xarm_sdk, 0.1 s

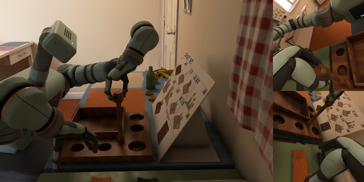R 454 -360 140, 0 -1 -100, 57 82 0, 81, tips 13 -10 103, 18 89 104, 3 90 105. L 505 -124 198, 0 0 -100, 72 69 -1, 27, tips 14 -18 104, 17 -58 105, 3 -57 105. Base. Camera 671 -783 482, -15 92 -37, 99 15 -2
right.set_servo_cartesian([453.7, -360.0, 140.3, -179.8, 0.2, 145.0])
right.set_gripper_position(850)
right.move_thumb(12.7, -10.4, 103.3)
right.move_index(17.8, 89.1, 104.3)
right.move_middle(3.4, 89.7, 105.3)
left.set_servo_cartesian([504.7, -124.1, 197.6, -179.7, 0.0, 133.8])
left.set_gripper_position(284)
left.move_thumb(13.6, -17.9, 104.4)
left.move_index(16.6, -57.6, 105.3)
left.move_middle(3.1, -57.3, 104.7)
base.move(0.0, 0.0, 0.0)

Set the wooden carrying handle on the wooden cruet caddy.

right.set_servo_cartesian([453.6, -360.1, 140.4, -179.7, 0.2, 145.0])
right.move_thumb(12.6, -10.3, 103.3)
right.move_index(17.8, 89.0, 104.3)
right.move_middle(3.4, 89.6, 105.3)
left.set_servo_cartesian([505.2, -124.6, 196.6, -180.1, -0.2, 132.9])
left.set_gripper_position(128)
left.move_thumb(13.3, -37.1, 99.4)
left.move_index(16.5, -45.3, 102.1)
left.move_middle(3.5, -51.2, 102.9)
base.move(0.0, -0.1, 0.0)
